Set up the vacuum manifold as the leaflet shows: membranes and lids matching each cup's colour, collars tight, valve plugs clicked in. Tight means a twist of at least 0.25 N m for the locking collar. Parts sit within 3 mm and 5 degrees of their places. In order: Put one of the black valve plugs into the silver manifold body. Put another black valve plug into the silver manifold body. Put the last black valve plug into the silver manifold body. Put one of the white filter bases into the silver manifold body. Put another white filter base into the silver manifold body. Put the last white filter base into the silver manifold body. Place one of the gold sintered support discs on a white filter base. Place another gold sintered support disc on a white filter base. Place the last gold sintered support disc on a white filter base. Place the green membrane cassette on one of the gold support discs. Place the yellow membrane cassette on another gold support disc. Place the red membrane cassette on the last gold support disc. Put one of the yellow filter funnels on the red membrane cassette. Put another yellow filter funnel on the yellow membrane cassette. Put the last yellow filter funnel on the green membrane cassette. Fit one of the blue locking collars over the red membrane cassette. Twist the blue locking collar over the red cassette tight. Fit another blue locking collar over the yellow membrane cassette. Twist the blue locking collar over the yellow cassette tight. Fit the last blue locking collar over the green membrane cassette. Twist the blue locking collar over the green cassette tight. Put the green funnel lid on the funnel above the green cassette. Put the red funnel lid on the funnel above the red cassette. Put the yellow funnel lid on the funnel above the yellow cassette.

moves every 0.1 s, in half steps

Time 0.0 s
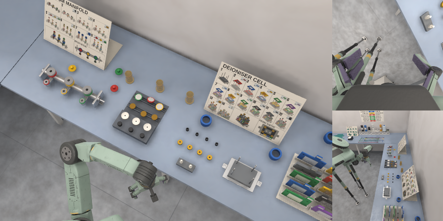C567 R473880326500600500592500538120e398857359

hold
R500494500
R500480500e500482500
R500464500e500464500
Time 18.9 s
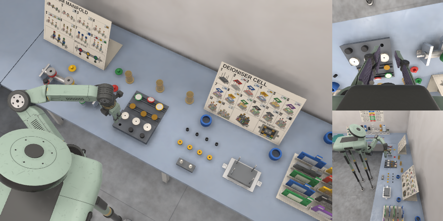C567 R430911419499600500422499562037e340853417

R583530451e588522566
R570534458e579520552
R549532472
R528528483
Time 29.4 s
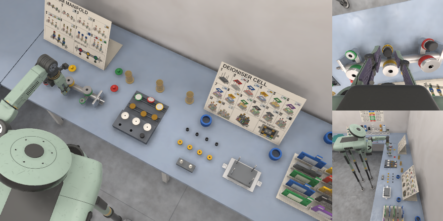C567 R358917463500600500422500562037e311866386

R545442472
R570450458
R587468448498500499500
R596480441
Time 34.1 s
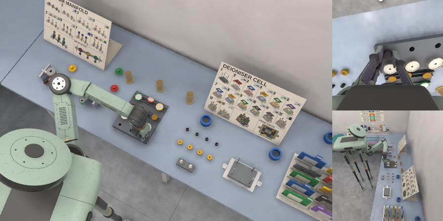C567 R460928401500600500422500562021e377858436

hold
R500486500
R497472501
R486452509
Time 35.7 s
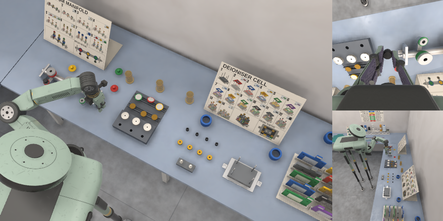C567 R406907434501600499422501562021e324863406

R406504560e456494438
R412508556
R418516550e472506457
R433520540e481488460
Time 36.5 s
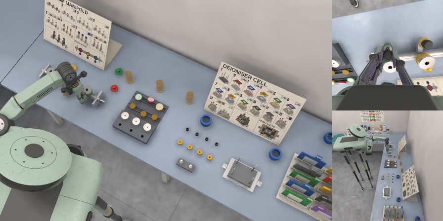C567 R382914449500600499422500562021e314864391

R500502500
hold
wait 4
R500502500
R500506500
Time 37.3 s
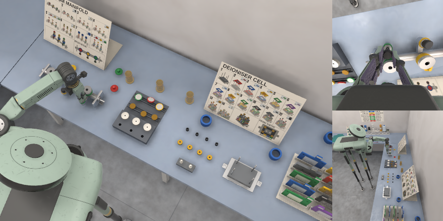C567 R382914449500600500422500562021e314864391

R498508499
R498510499
R500512500
R500512500
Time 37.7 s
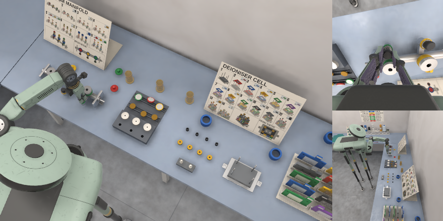C567 R382916449500600500422500562021e313865391

R501512498
R500512500
R500510500
R500512500
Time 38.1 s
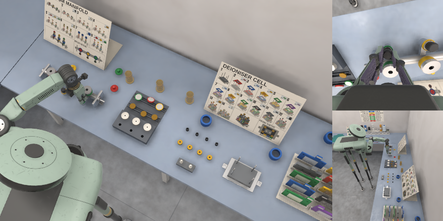C567 R382919449500600500422500562021e313866391

R500512500
R500510500
R500508500
R500510500
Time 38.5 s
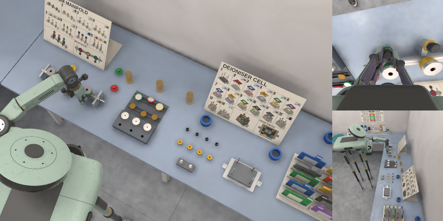C567 R382920449500600500422500562021e313867391

R500512500
R500516500
R500520500
R500522500
R499502502
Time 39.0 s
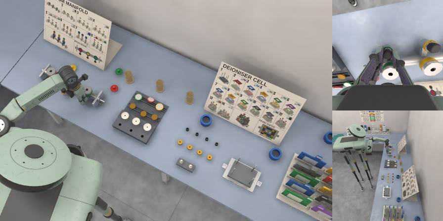C567 R382921449500600500422500562021e313867391

R500500500
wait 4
R500498500
R500496500
hold
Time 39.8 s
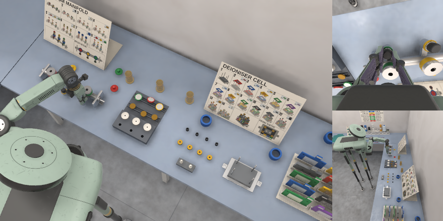C567 R382921449500600500422500562021e313867391

hold
hold
R500500500
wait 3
R500500500500500500516
hold
hold
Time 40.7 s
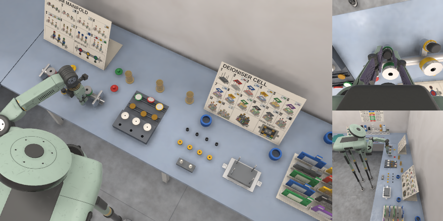C567 R382921449500600500422500562029e313867391

hold
hold
hold
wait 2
R500484500
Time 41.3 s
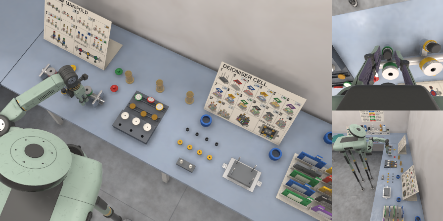C567 R382920449500600500422500562037e313867391

R505468498500504500500
R524458492500526500500
R547456484500552500515
R568466475500574500500
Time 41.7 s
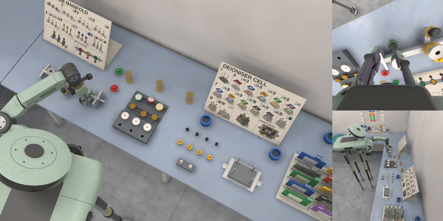C567 R389911446500600500440500580041e315864394

R581482469500588500500
R585494469500596500500e539494554
R585498469500594500500e543480549
R588502468498594499500e547496557
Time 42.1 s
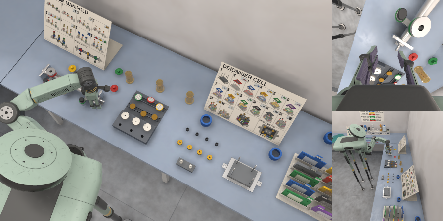C567 R407910440499600500506500600052e323862405

R585508469498594499500e549514562
R584514471499594497500e556524565
R585518469501596498500
R581522469501590498500
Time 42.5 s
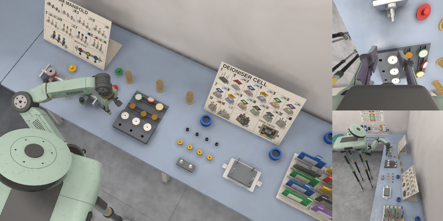C567 R426913433500600500569500572052e336866419

R575528473500582500500
R563534477500568500500
R545536483499550497500
R525530490499528497500
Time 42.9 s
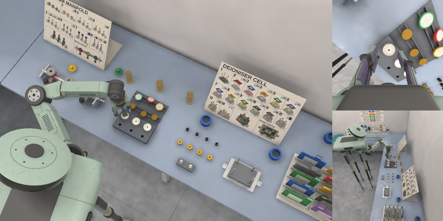C567 R437920429500600499594500535052e348872428

R510522495500512500500
R503512497500504500500
hold
hold
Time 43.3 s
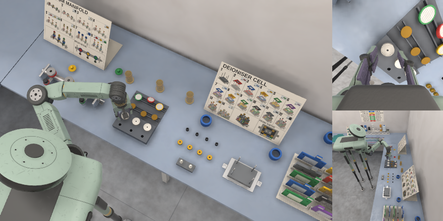C567 R438922428500600499595500532052e349873429

hold
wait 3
R499506502
R499514502
R499524502
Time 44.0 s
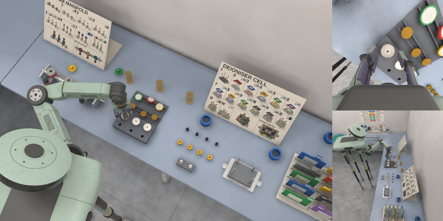C567 R438924429500600499595500532052e349874429

R500526500
R500522500
R500514500
hold
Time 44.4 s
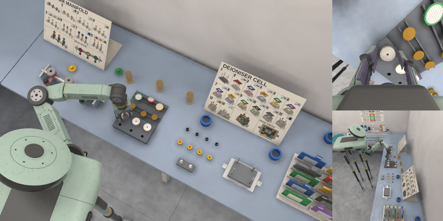C567 R438928429500600499595500532052e348876430

hold
R500500500500500500482
hold
hold
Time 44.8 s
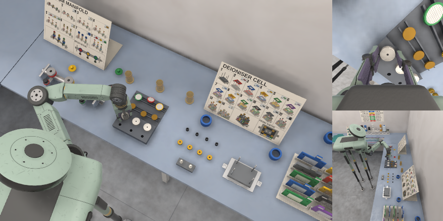C567 R438928429500600499595500532040e348876430

hold
hold
hold
R500500500500500500494
hold
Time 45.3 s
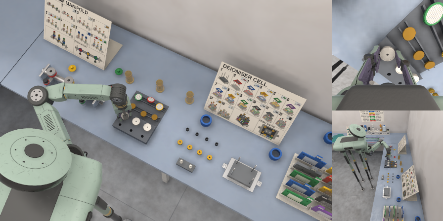C567 R438928429500600499595500532039e348876430

hold
hold
hold
R500486500
R497470501
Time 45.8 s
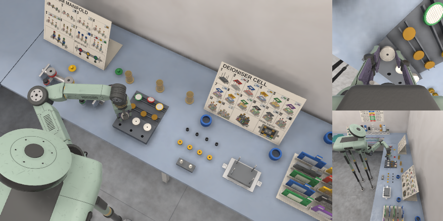C567 R438927429500600499595500532038e348876430

R488448508
R474430518
R446428533e453444460
R425442544e437448446
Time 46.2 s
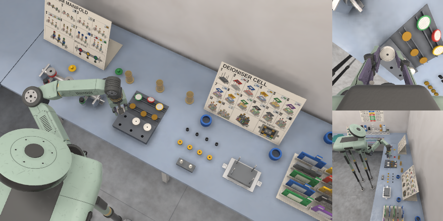C567 R432914432500600500595500532038e343868425

R413458554e433452435
R408466559e436470439
R409472557e447492449
R407476556502500501500e454486448
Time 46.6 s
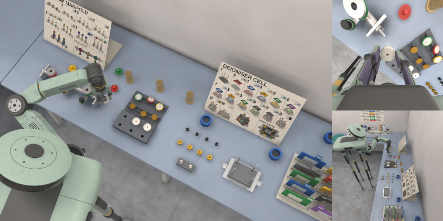C567 R413906444501600499595500532038e330863413

R404480559e459476445
R403480561e466486455
R404484559e474504468
R404488559e478508474
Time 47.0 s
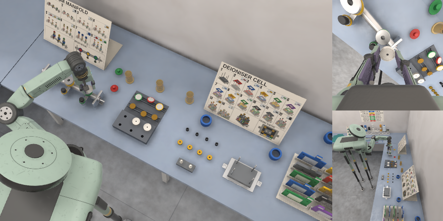C567 R393902456501600499595499532038e322861403

R404490559e484492475
R407492558e490478475
R403494561e494486483
R403498561e496502494
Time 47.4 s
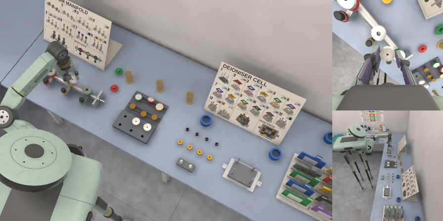C567 R372900469501600499595500532038e320859398

R406502560
R408504559
R409508557
R414514555
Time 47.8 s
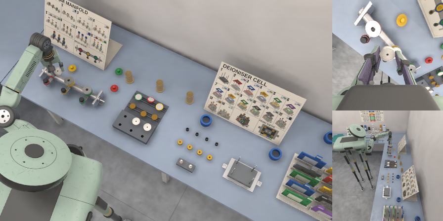C567 R352901481501600499595499532038e320861400

R431520546
R450524534
R470522521
R487518510
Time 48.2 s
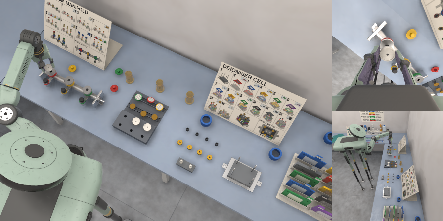C567 R339905489501600499595500532038e321864403

R499512504
hold
hold
hold
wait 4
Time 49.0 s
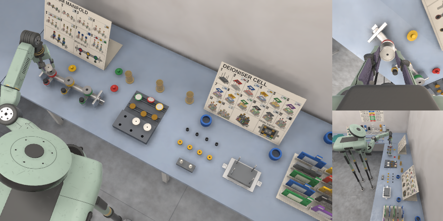C567 R339907489500600500595500532038e321865403

R500504500
R500508500
R501512498
R501512498
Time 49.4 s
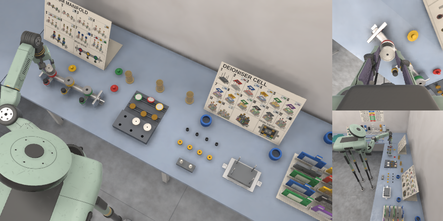C567 R339909489500600500595500532038e321865403

R500512500
R500512500
R500514500
R500510500
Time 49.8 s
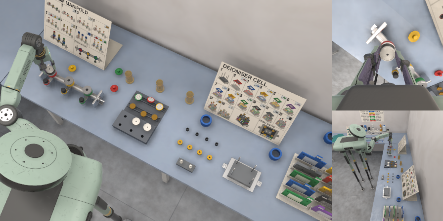C567 R339911489500600500595500532038e320867402

R500510500
R501510498
R501512498
R500512500
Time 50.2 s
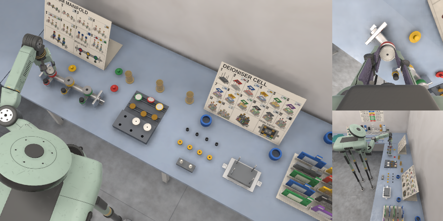C567 R339913489500600500595500532038e320868402

hold
hold
hold
R501500498500500500514
hold
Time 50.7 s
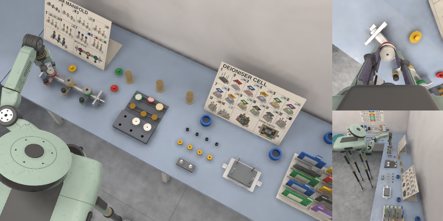C567 R339914489500600500595500532039e319868402

hold
hold
hold
hold
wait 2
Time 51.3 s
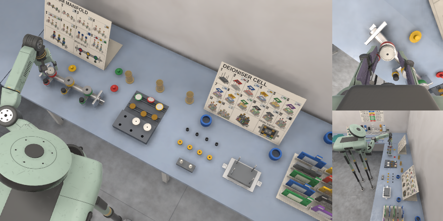C567 R339914489500600500595500532053e319868402

R500488500
R505474498
R528462483500502500500
R555460468500506500500
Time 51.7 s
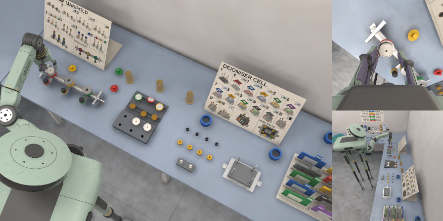C567 R342909488500600500595500531053e320866402

R578468453500508500500
R591478443500508500500
R593488442498506499500
R596492441498506499500
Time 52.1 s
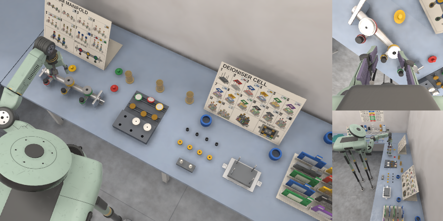C567 R360904477500600501596500526053e319862398

R599496440498508499500
R598498441499508497500
R599502440499508497500
R598504441498508499500
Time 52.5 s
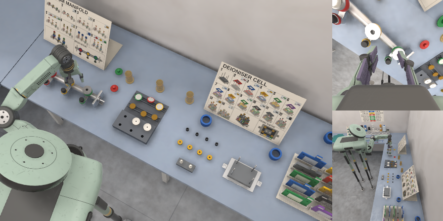C567 R380904464500600501598500521053e320860399

R600504440498508499500
R598506441498508499500e525482525
R596508441499508497500
R596510441499508497500
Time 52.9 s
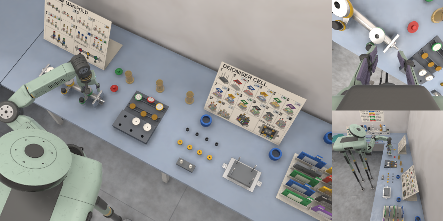C567 R401905451499600500599501515053e325857405

R598512441499508497500
R598514441498508499500
R595516443498508499500
R595520443501508498500
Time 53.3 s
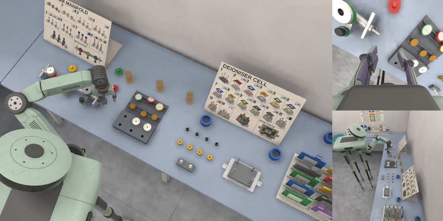C567 R422908439499600500600501510053e336854414

R595524443501508498500e569516559
R593526442498508499500e577522562
R587532446498508499500
R581536452501506498500
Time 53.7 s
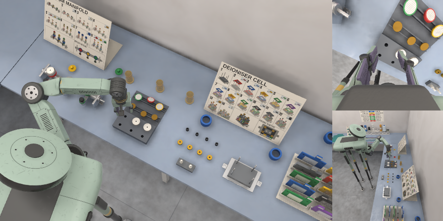C567 R442914427499600500600501504053e352855426

R564538463501506498500
R542536474
R525532486
R511522494
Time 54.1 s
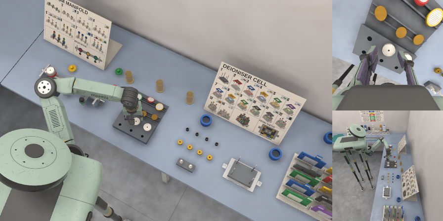C567 R452921421499600500600501501053e363857431

R503512499
hold
R500500500
hold
hold
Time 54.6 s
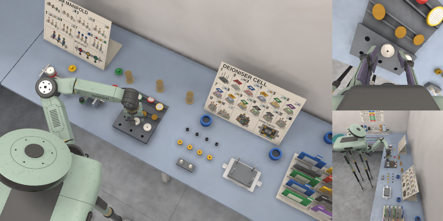C567 R452923421500600500600500501053e363857432

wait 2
R500506500
R500514500
R500520500
R500524500
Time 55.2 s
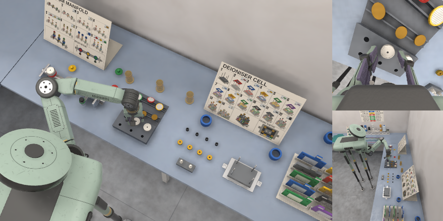C567 R452925421500600500600500501053e363858432

R501520498
R501512498
R500506500
hold
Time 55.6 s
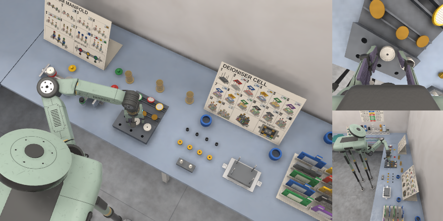C567 R453929420500600500600500501053e363860433

hold
R500498500500500500481
hold
R500500500
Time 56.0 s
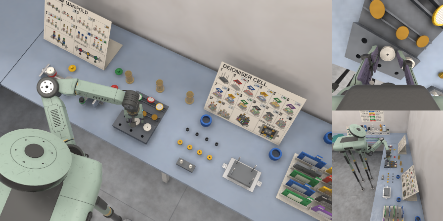C567 R453928420500600500600500501044e363860433

hold
hold
hold
R500500500500500500494
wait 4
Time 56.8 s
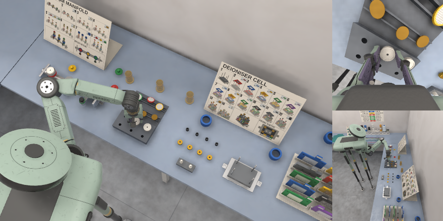C567 R453928420500600500600500501039e363860433

R500488500
R497470501
R488446508
R473430515
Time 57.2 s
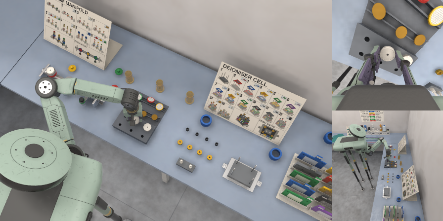C567 R452922421500600500600500501039e362857431

R446430533
R426440546
R412454556
R409466557
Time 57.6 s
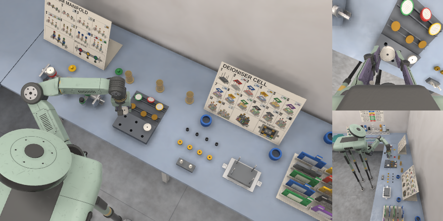C567 R437909430500600500600500501039e347856424

R408472559
R407476558
R404480559
R403484561
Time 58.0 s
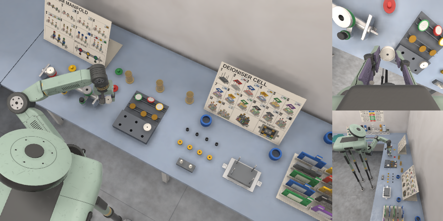C567 R417904442501600500600499501039e333860414

R405486562e455506457
R406488560e462478449
R404490559e467480453
R403494561e473500466
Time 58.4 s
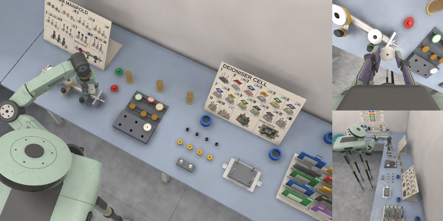C567 R397901455500600500600500501038e324859405

R401500562500500500500e475514475
R404502559
R407506556e488494480
R415512553e494484483
